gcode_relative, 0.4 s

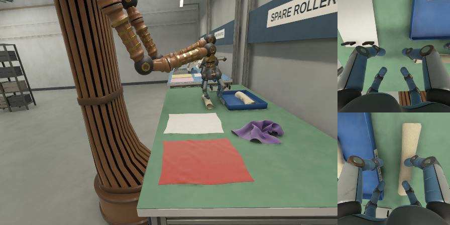R 634 14 879, 10 0 -100, -69 72 -7, 85, tips 0 -53 178, 53 0 179, 0 52 179, -53 0 179. L 647 247 938, 0 0 -100, 70 -72 0, 70, tips 0 45 179, 44 0 179, 0 -45 179, -44 0 179. Base. Camera 433 -1133 1186, -9 93 -34, 100 7 -7

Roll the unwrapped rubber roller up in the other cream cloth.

T1 G91 G1 X14.4 Y0.0 Z-1.7 A0.0 B0.0 C0.0 S85.9
T2 G91 G1 X0.0 Y0.0 Z0.0 A0.0 B0.0 C0.0 S70.0
